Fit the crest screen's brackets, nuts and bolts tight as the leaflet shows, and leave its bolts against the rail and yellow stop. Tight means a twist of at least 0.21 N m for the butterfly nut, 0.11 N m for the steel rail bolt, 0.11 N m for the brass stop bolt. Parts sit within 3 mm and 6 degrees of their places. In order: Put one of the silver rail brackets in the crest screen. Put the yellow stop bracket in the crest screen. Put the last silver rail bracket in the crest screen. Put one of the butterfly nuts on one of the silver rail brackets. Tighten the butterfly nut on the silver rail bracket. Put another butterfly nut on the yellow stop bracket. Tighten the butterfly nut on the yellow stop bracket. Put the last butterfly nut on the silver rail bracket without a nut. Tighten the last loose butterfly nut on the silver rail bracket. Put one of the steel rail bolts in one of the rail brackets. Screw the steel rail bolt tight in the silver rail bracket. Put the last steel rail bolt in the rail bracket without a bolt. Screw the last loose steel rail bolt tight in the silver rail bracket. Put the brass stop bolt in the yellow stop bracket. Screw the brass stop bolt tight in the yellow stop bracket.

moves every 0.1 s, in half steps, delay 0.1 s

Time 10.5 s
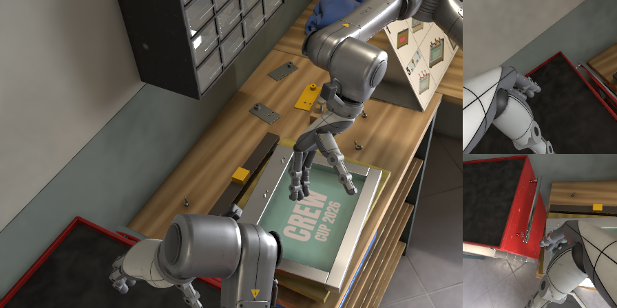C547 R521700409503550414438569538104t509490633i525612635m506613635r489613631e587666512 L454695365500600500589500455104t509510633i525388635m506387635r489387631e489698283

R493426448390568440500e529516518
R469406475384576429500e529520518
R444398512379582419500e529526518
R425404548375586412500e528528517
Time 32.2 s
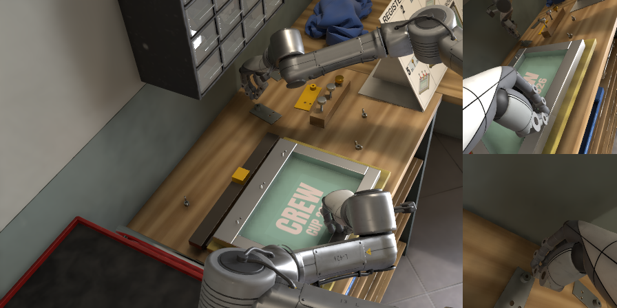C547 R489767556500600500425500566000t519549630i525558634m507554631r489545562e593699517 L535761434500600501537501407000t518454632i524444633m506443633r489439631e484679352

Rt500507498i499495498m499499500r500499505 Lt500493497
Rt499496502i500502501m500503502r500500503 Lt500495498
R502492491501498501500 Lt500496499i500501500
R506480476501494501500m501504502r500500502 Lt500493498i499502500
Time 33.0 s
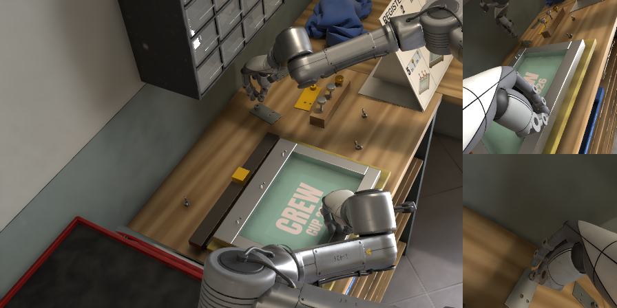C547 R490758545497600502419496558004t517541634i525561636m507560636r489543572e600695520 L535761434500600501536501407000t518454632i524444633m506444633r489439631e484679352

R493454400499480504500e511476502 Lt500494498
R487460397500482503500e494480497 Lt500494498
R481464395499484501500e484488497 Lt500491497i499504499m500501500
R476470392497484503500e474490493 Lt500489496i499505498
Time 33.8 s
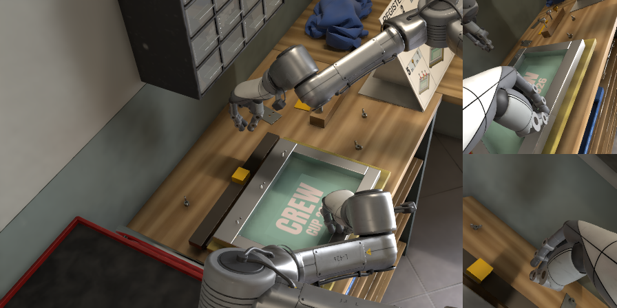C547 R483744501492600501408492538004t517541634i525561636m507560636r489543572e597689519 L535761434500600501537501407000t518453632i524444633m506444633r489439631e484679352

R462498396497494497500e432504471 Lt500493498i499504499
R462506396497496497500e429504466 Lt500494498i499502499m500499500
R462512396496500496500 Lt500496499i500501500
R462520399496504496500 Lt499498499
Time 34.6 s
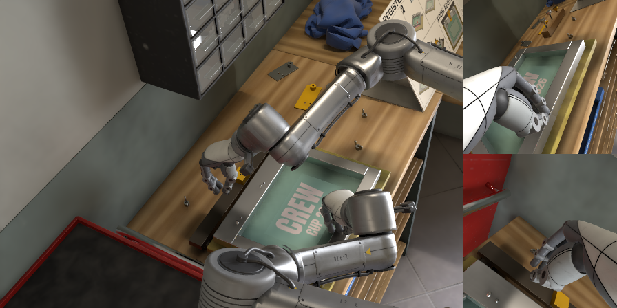C547 R466753456499600494409502542004t517541634i525561636m507560636r489543572e564696500 L535761434500600501537501407000t518454632i524444633m506443633r489439631e484679352

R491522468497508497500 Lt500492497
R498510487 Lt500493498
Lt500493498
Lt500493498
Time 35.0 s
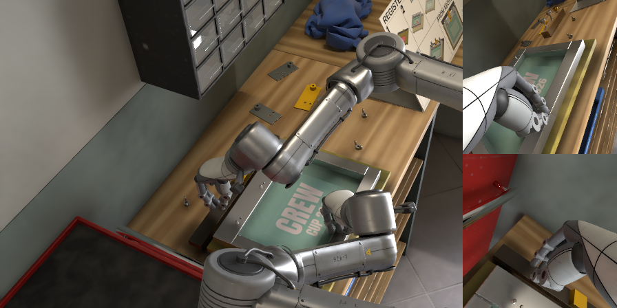C547 R465755452500600493411503545004t517541634i525561636m507560636r489543572e561699497 L535761434500600501536501407000t518454632i524444633m506444633r489439631e484679352

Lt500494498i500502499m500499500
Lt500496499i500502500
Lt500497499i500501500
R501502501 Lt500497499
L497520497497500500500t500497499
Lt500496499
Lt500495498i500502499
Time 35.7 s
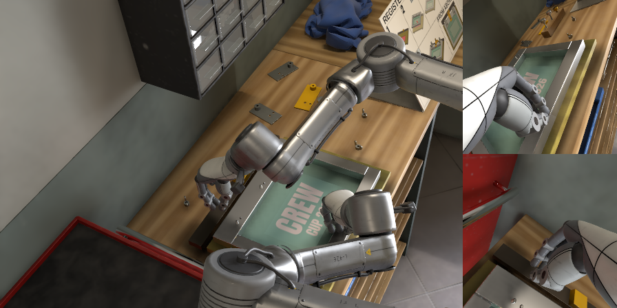C547 R465756452500600493411503545004t517541634i525561636m507560636r489543572e561699497 L535761434500600501536501407000t518454632i524444633m506443633r489439631e484679352

Lt500494498
R500500503500502500500t500499500m500501500 Lt500493498
R502498515500504500500t499495500i500504500m500505500 Lt500490497i499505499m500501500
R506496532501506499500t499492500i500508500m500508500 Lt501488496m500502500
R513496560503510500500t498490500i500511500m500510500 Lt500489496
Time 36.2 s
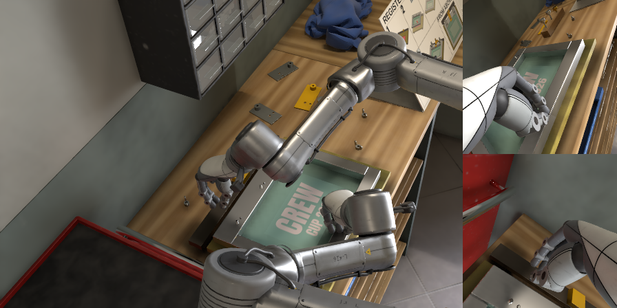C547 R466755455500600494412503547012t516537634i525564636m507565635r489543572e562699498 L535761434500600501536501407000t518454632i524444634m506443634r489439631e484679352

R520496582503512500500e537488533 Lt500492497i499504499m500501500
R526496593503510500500m500504500 Lt500495498i500502499m500499500
R528498598503508500500 Lt499498499i500499500m500498500
R531500600500508500500 Lt499500500m500497501
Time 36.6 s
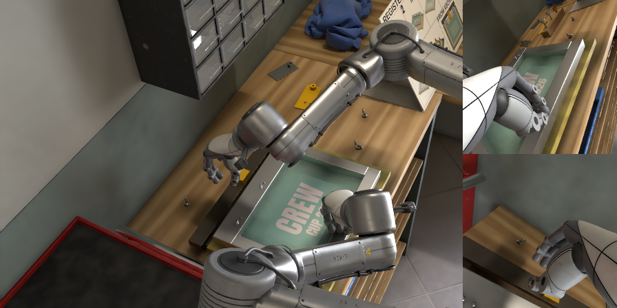C547 R471755475500600496416502554026t515530634i525572636m507572635r489543572e572697506 L535761434500600501536501407000t518454632i524444633m506443633r489439631e484679351

R533502602500506500500 Lt499500500i500499501
R533502602503506500500e550490531 Lt500496499i500501500m500499500
R532504599e550486528 Lt500490497i499505499m500501500
R531506597503504500500 Lt500489497
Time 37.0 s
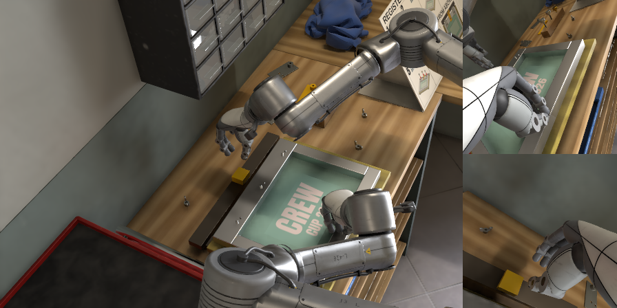C547 R478755497499600496418502557026t515530635i525572636m507572635r489543572e584695513 L535761434500600501536501407000t518454632i524444633m506443633r489439631e484679352

R531508597501504499500 Lt500489497
R530508599501504499500 Lt500492497i499503499
R530510599503504500500 Lt500496498i500501499m500499500
R530514599e529500513 Lt499498500i500499500m500498501
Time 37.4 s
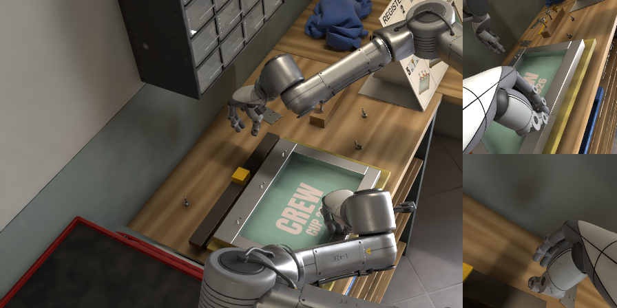C547 R483757516500600497419502559026t515530635i525572636m507572635r489543572e591695517 L535761434500600501536501407000t518454632i524444634m506443634r489439631e484679351

R527516599501504501500e526500510 Lt499500500
R524520599501504501500e519508506 Lt499499500
R521526597503504500500e511514502 Lt499498499i500501500
R517528593503506500500e499514499 Lt499499500
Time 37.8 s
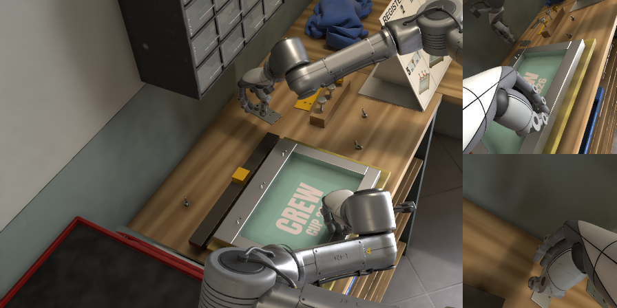C547 R489762540500600498421501561026t515530635i525572636m507572635r489543572e598696519 L535761434500600501536501407000t518454632i524444634m506443634r489439631e484679352

R512530583503506500500 Lt500497499
R505524561504504501500 Lt500495499i500502500m500499500
R501518538504504501500 Lt500495499
R499510516 Lt500495499
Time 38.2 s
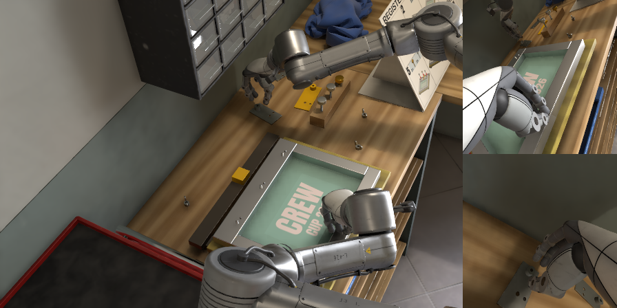C547 R491767554500600500423500564026t515530635i525572636m507572635r489543572e596699519 L535761434500600501536501407000t518454632i524444634m506442634r489439631e484679352

R500502503 Lt500496499i500501500
Lt500498499i500499500
R500498497500500500500 Lt499500500m500499501
Li500498501
Lt499498500i500500501
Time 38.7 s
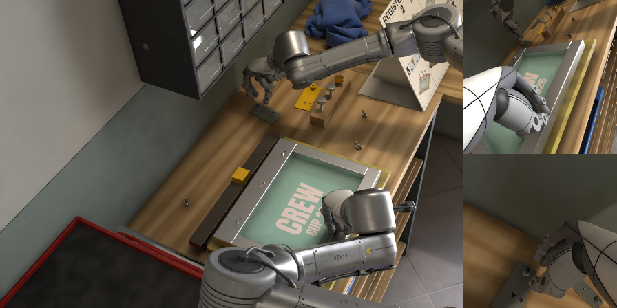C547 R491768555500600500423500564026t515530635i525572636m507572635r489543572e596699519 L535761434500600501536501407000t518454632i524444634m506442634r489439631e484679352

Lt500494498i499502499m500501500
Lt500493498
Lt500495499i500501500
R498498496 Lt500497499i500501500m500499500
Lt500496499
Lt500498499
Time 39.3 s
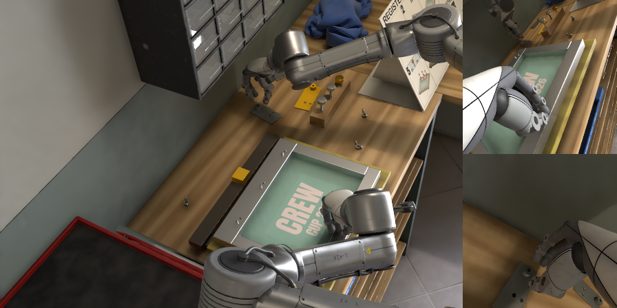C547 R491768555500600500423500564026t515530635i525572636m507572635r489543572e596699519 L535761434500600501536501407000t518454632i524444634m506443634r489439631e484679352

Lt499499500i500500501m500499501
Lt500497499i500501500
R499502499 Lt500494498i500502499m500501500
R496506499 Lt500495499i500501500
R493512499 Lt500496499m501500500
R492518500 Lt500496499
R493522502500498500500 Lt500497499i500501500
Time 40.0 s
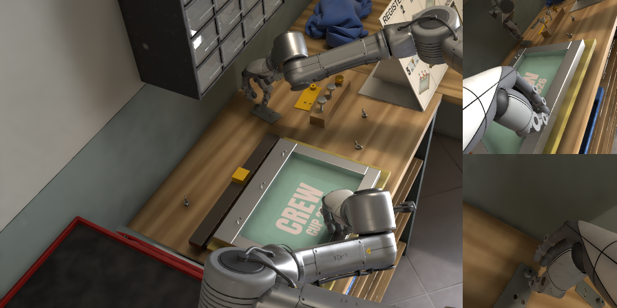C547 R490769555500600500423500564026t515530635i525572636m507572635r489543572e595700518 L535761434500600501536501407000t518454632i524444634m506443634r489439631e484679352

R496524499 Lt499499500i500499500m500499501
R499520499 Lt499500501i500498501m500498501
R500514497 Lt499501501i500497501
hold
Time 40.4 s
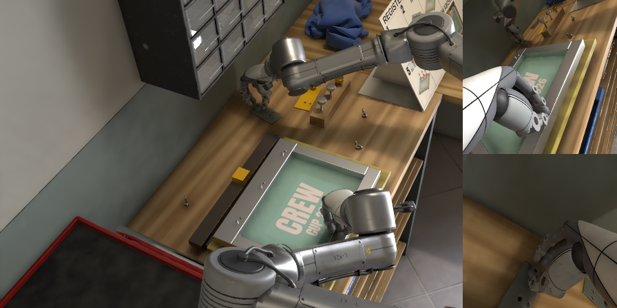C547 R489774555500600500423500563026t515530635i525572636m507572635r489543572e593704517 L535761434500600501536501407000t518454633i524444634m507442634r489439631e484679352

R501502499 Lt499503501
Lt499504501m500498501
Li501497501
R499498499
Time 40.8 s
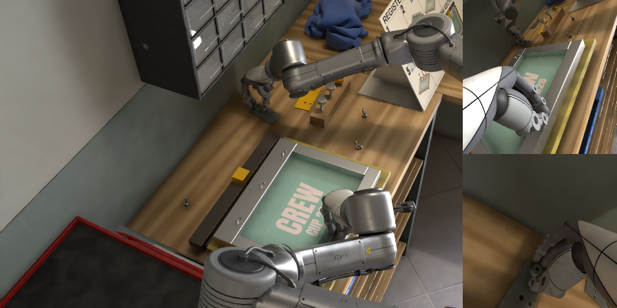C547 R489775555500600500423500563026t515530635i525572636m507572635r489543572e593704517 L535761434500600501536501407000t518454632i524444634m507442634r489439631e484679352

Rt501505500i500496500m500496500 Lt499501501i500498501
Rt501507500i500494500m500495500 Lt500498499i500500501m500499500
Rm500495500 Lt500496499i500501500
Rt501505500i500494500m500494500 Lt500497499
Rt500500499i500494500m500494500 Lt500497499
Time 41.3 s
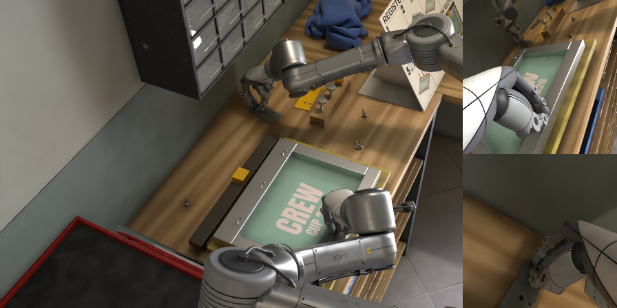C547 R489775555500600500423500563014t516536635i525566636m507566636r489543572e593704517 L535761434500600501536501407000t518455632i524444634m507441634r489439631e484679352

Rt500501500i500496500m500497500 Lt500496499m500501500
Rt501511497i499496498m499496498r500500499 Lt500495498
Rt503524492i499493496m499493495r500500497 Lt500493498i500502499
Rt504531488i498489495m499489494 Lt500494498
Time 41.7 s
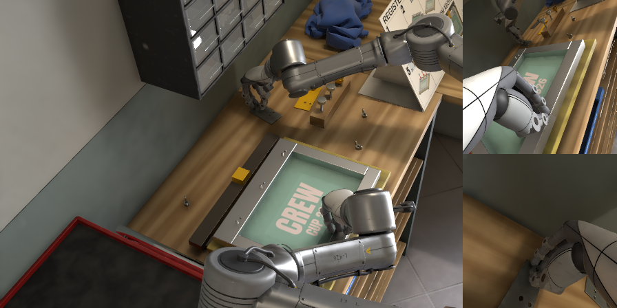C547 R489775555500600500423500563010t516538634i525564635m507563635r489543570e593704517 L535761434500600501536501407000t518455632i524444634m507442634r489439631e484679352

R500496497t503527488i498487495r500500497 Lt500494498
R500492497t502525489i497485494m500488494r500500497 Lt500494498
R501486499t502524490i497485495r500500497 Lt500493498m500501500
R501482499t502523490r500500497 Lt500492498i499503499
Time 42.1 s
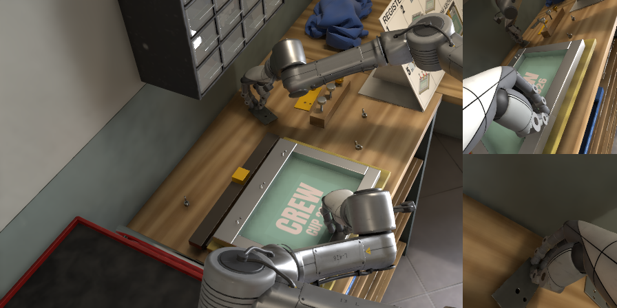C547 R489774555500600500423500563007t517540634i526564635m507563635r489544566e593703517 L535761434500600501536501407000t518454632i524444633m507443634r489439631e484679352

R499476499t502524490r500501497 Lt500492497
R499472499t502524489r500501497 Lt500493498
R501470499t502524489r500501497 Lt500495498i499502499m500499500
R501476499t502524490r500501497 Lt500496499i500502500
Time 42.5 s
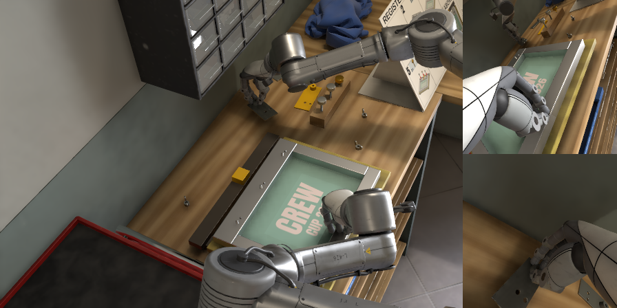C547 R489769555500600500423500563007t517540633i526564635m507563635r489545563e594701518 L535761434500600501536501407000t518454632i524443634m507443634r489439631e484679352

R500482497t502524490e496486499 Lt500497499i500501500
R500488497t502524490r500501499 Lt500495499i500502500
Rt502524490r500501499 Lt500495498
Rt502524490 Lt500495499
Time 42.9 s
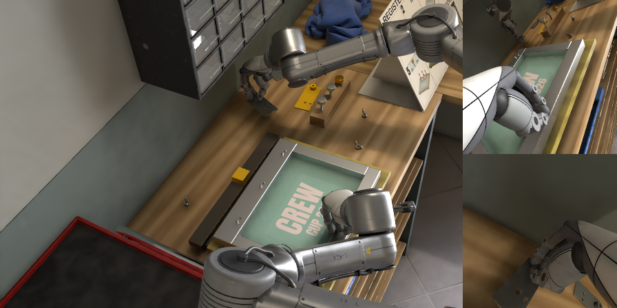C547 R489766555500600500423500563007t517540633i526564635m507563635r489546560e594698518 L535761434500600501536501407000t518454632i524444634m507442634r489439631e484679352

R499498499t501524490 Lt500496499
Rt501524490 Lt500496499
R499494489500498500500t501524490 Lt500497499i500501500
R501484469503494503500t501524490 Lt500498499
R501472448506490505500t501524490i497485494 Lt500498500i500500501m500499501
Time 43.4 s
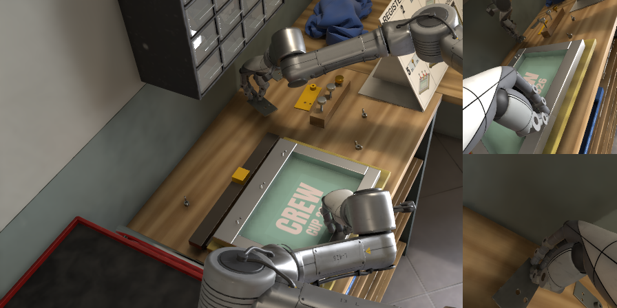C547 R489766554500600500422500563007t517540633i526564635m507563635r489546560e594698518 L535761434500600501536501407000t518454632i524444634m507442634r489439631e484679352

R500462422506484508500t501524490 Lt500498500
R496456405506482508500t501524490 Lt500495499i500501500m500500501
R491454398506482508500t501524490e513486506 Lt500497499i500499500
R487456397506484508500t501524490e507486501 Lt499499500m500499500
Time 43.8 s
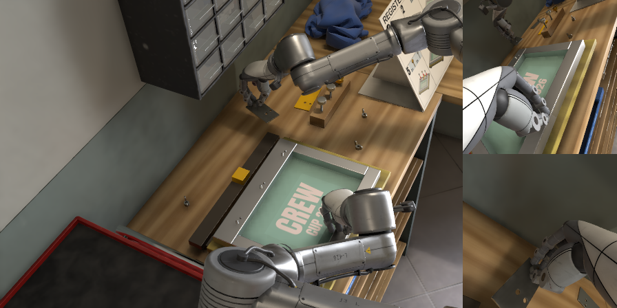C547 R488757537493600506416491553007t517540633i526564635m507563635r489546560e602695521 L535761434500600501536501407000t518454633i524445634m507442634r489439631e484679351

R484460395505486507500t501524490e494490497 Lt499501501i500498501
R481460395502488507500t501524490e480492495 Lt499502501i500498501m500498501
R480468393500488503500t501524490e473500492
R477468394501488501500t501524490e464498489 Lt499503501
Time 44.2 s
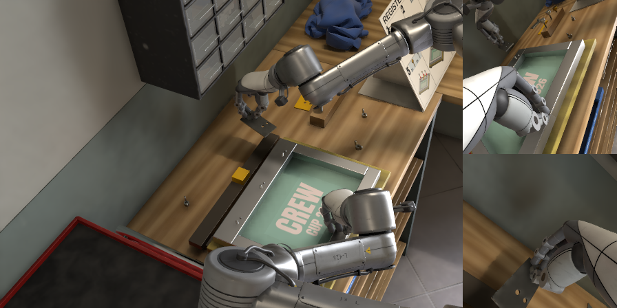C547 R485749515487599508412484544007t517540633i526564635m507563635r489546560e600694520 L535761434500600501536501407000t518454633i524444634m507442634r489439631e484679352

R474468394501490501500t501524490e455492484 Li501497501
R474476394500490500500t501524490e445498480 Lt499503501m500498501
R469478394500492500500t501524490e439498475 Lt499502501i500498501
R470492393500492497500t501524490e433506470 Lm500499501
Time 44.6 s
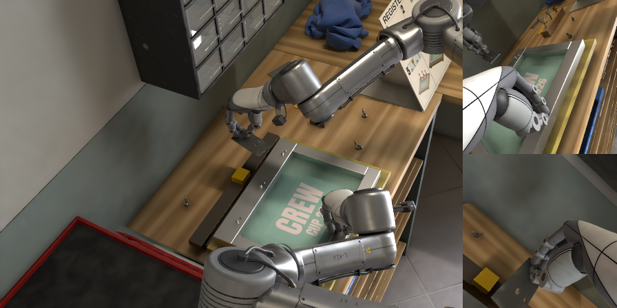C547 R480743495485598508409483538007t517540633i526564635m507563635r489546560e593693518 L535761434500600501536501407000t518455633i524444634m506442634r489439631e484679352

R467496393498492496500t501524490e430506464 Lt499500500i500499500
R466504394498490493500t501524490e427506459
R466516397498490490500t501524490e428510454 Lt499501501i500498501
R468532404497490489500t500524490e431516451 Lt499500500i500499500
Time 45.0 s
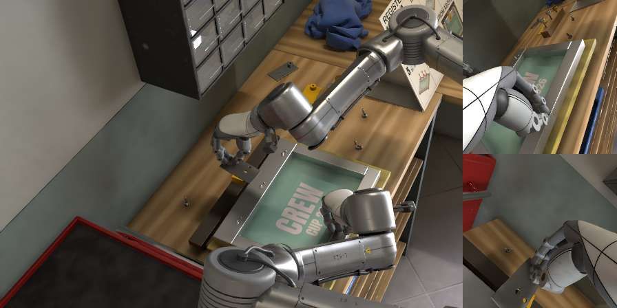C547 R472744469488599507406487531007t517540633i526564635m507563635r489546560e574694508 L535761434500600501536501407000t518455632i524443634m506442634r489439631e484679352

R467542411497490489500t500524490e433516448 Lt500496499i500502500m500501500
R473544428497490489500t500524490 Lt500497499i500501500
R482538449498492490500t500524490 Lt500497499
R490524472498494493500t500524490 L498520496t500497499m500499500
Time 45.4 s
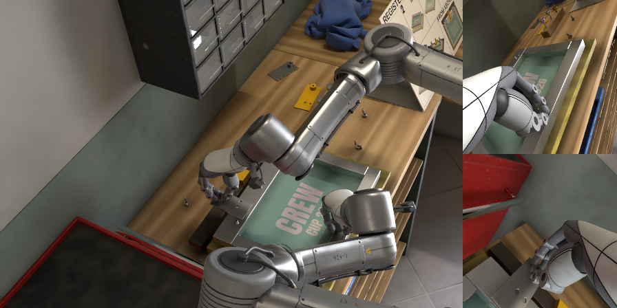C547 R466753452497600504403496525007t517540633i526564635m507563635r489546560e563698498 L535761434500600501536501407000t518454632i524443634m506443634r489439631e484679352

R497512489t500524490 Lt500498499
Rt500524490 Lt499499500i500500501
Rt500524490
Rt500524490 Lt500495499i500501500
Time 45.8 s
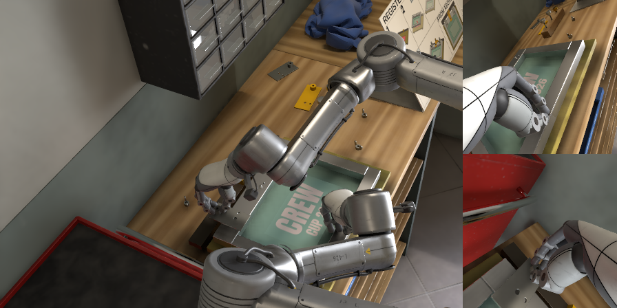C547 R465755449499600504403498523007t517540633i526564635m507563635r489546560e562698497 L535761434500600501536501407000t518455632i524444634m506442634r489439631e484679352

R501498499t500524490 Lt500496499
Rt500524490 Lt500498500i500499500
R503498500t500524490 Lt499500500i500499500m500499501
Rt500524491 Lt499501501
Rt500524491 Lt499502501i500499501
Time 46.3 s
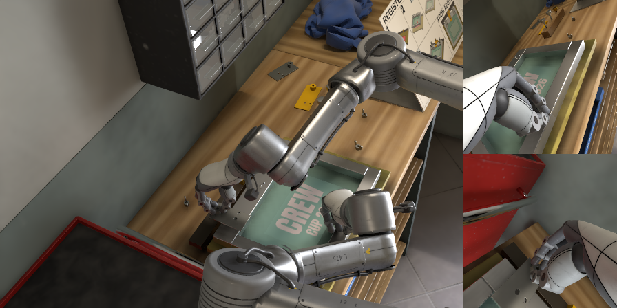C547 R466755449499600504403498523007t517540633i526564635m507563635r489546560e562698497 L535761434500600501536501407000t518454633i524443634m506442634r489439631e484679352

Rt500524490
Rt500524490m499488495
Rt500524490 Lt499503501i500498501
R500500500t500524490 Lt499504501m500498501
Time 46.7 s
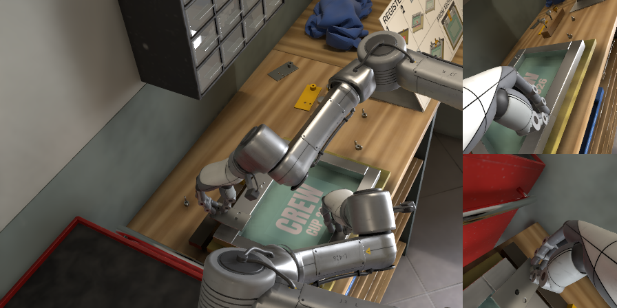C547 R466755449499600504403498523007t517540634i526563635m507563635r489546560e562698497 L535761434500600501536501407000t518454633i524443634m506442634r489439631e484679352

R501502501500502500500t500524490 Li500497501
R501506501t500524490
R500510500t499524490 Lt499504501
R500514500t499524490 Lt499503501
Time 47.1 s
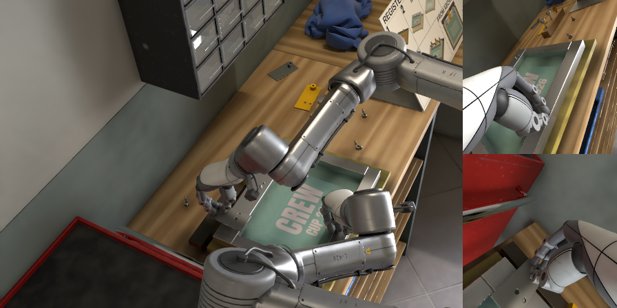C547 R466756450499600504403498524007t517540634i526563635m507563635r489546560e562699497 L535761434500600501536501407000t518455633i524444634m506442634r489439631e484679352

R500514500t499524490 Lt499502501i500498501m500499501
R500512500t499524490i497485494 Lt499499500i500499500
R500508500t499524490 Lm500499500
Rt499524490 Lt499499500
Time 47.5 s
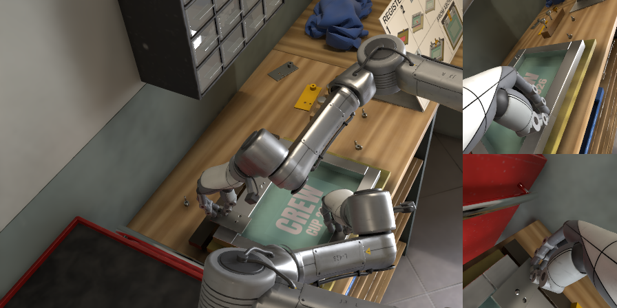C547 R466759450499600504403498524007t517540634i526563635m507563635r489546560e562701497 L535761434500600501536501407000t518454633i524443634m506442634r489439631e484679352

Rt499524490 Lt499499500
Rt499524490 Lt500496499i500502500m500501500
Rt499524490 Lt500495498i500503499
Rt499518493i498489496m500491496 Lt500494498
Rt499506498i499496499m500497499 Lt500496498
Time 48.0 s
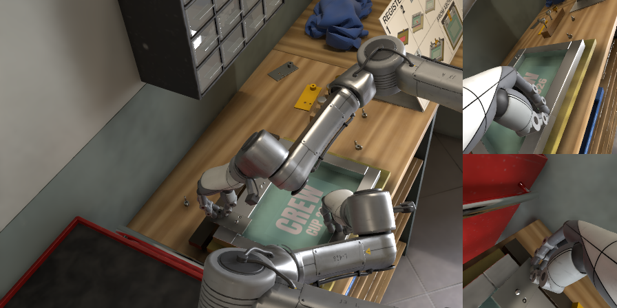C547 R466759450499600504403498524007t517540634i526563635m507563635r489546560e562701497 L535761434500600501536501407000t518454632i524443634m506442634r489439631e484679352

Rt500499500i500501500m500501500 Lt500496499i499502500
Lt500496499
Ri500501500m500501500 Lt500494498i499503499
R501492501500502500500t500500499i500501500m500501500 Lt500494498
R506482508500504500500t500498500i500503500m500503500 Lt500496499i500501500
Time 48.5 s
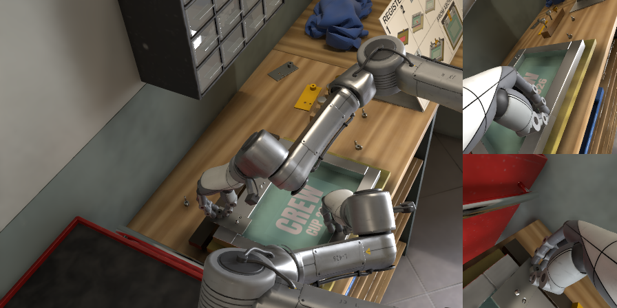C547 R466759450499600504403498524012t516537634i526566636m507565636r489546560e562701497 L535761434500600501536501407000t518454632i524443634m506442634r489439631e484679352

R514472526500512500500t499493500i499507500m500507500r500499503 Lt500497499
R525468547499522499500t498491500i500509500m500508500r500498506e523476523 Lt500497499
R539470570499532499500t499493500i500505500r500498508e531474531 Lt500497499
R547476585499536499500r500498507 Lt500498500m500499501
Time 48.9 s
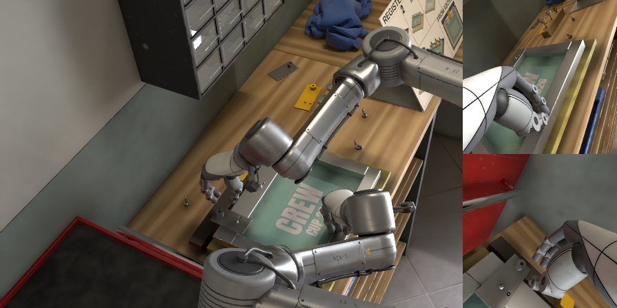C547 R471753459499600503408498539028t515529634i526574635m507572635r489544566e567697502 L535761434500600501536501407000t518454632i524444634m506442634r489439631e484679352

R552484595499536499500r500499505 Lt500498500
R552490598500534500500r500500503 Lt500498500i500500501
R552496598501532499500e554490535 Lt499500500i500499500
R552498598500530497500e554486532 Lt499501501m500498501
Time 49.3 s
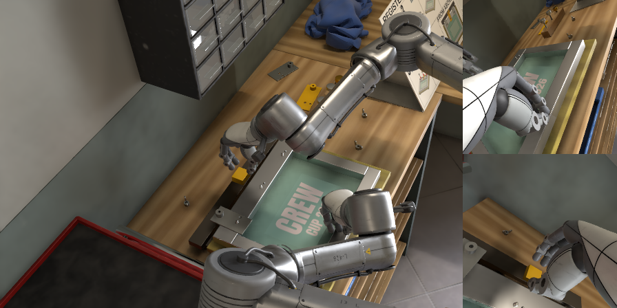C547 R482750480500600502420498561029t515528634i526573635m507573635r489544571e579695511 L535761434500600501536501407000t518454633i524444634m506442634r489439631e484679351

R554502596500528497500 Lt499502501i500498501
R554504596500526500500 Lt499503501i500498501
R552506595500526500500
R551506596500526500500e551494521 Lt499504501
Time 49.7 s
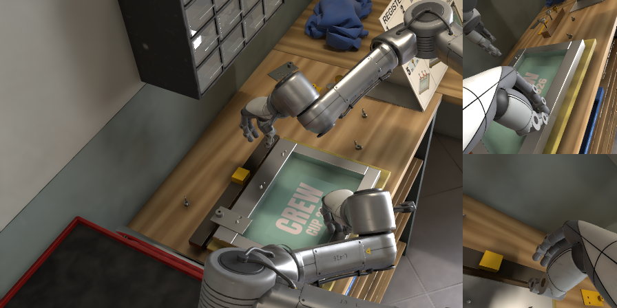C547 R494751501500600501434499575029t515528634i526573635m507573635r489544571e593694518 L535761434500600501536501407000t518454633i524443634m506442634r489439631e484679351

R552508595501526499500e548490519
R552510595500526500500e546494517 Lt499502501
R552512595500526500500e550500513 Lt499500500i500499500
R552512595500526500500e543500512 Lt500498500i500500501m500499500
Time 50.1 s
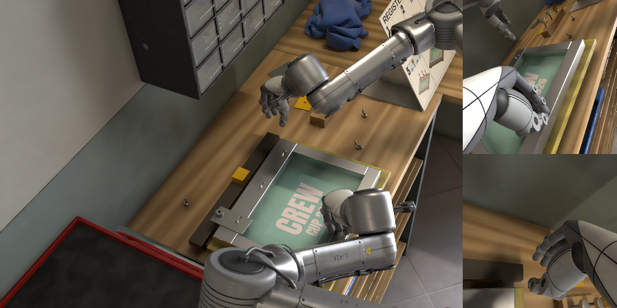C547 R505753522500600501450499587029t515528634i526573635m507573635r489544571e604692522 L535761434500600501536501407000t518454632i524443634m506442634r489439631e484679352

R551514593500526500500e537500509
R551516593500528500500e530500508 Lt500496499i500501500m501500500
R552518592500530500500 Lt500497499
R552522592501530499500 Lt499499500i500499500m500500501
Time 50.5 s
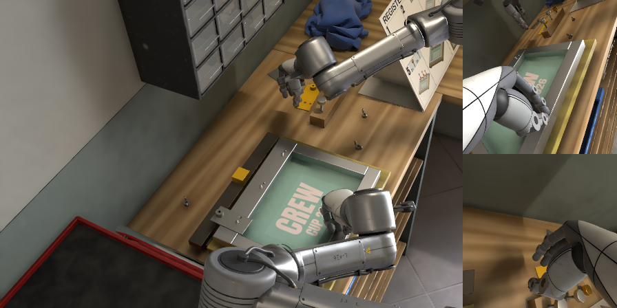C547 R516757543500600500470500595029t515528634i526573635m507573635r489544571e613692523 L535761434500600501536501407000t518454633i524443634m507442634r489439631e484679351

R551524593503530500500 Lt499501501i500499501m500499501
R549530589501534501500 Lt499502501i500498501
R547532585501536501500e500516500 Lt499503501m500498501
R544534577500536500500e487516499
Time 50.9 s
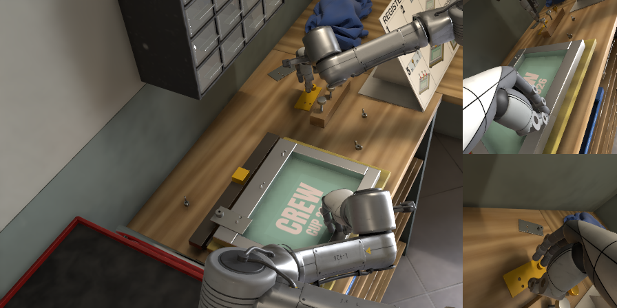C547 R525762561500600500491500600029t515528634i526573635m507573635r489544571e616694524 L535761434500600501536501407000t518454633i524444634m507442634r489439631e484679351

R532526558501530499500 Lt499504501i501497501
R519518536503522500500
R508510515
Lt499502501i500498501
